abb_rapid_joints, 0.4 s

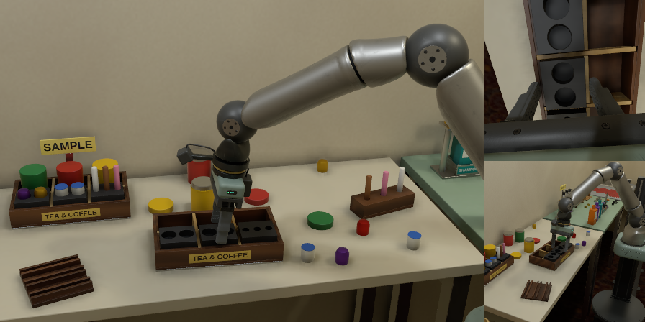R joints 48 34 16 89 -6 51 -28, 525 -340 886, 15 -1 -99, -7 -100 0, 65. Torso joints 420. Camera 745 754 1573, -21 -87 -44, -97 23 2
MoveAbsJ [47.7,33.9,15.6,89.3,-5.6,50.5,-27.7], vmax, fine, tool0;
g_MoveTo 65.3;
Set_torso [420.3];

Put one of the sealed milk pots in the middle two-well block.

MoveAbsJ [48.9,26.9,15.2,94.4,-5.4,55.1,-28.4], vmax, fine, tool0;
g_MoveTo 46.3;
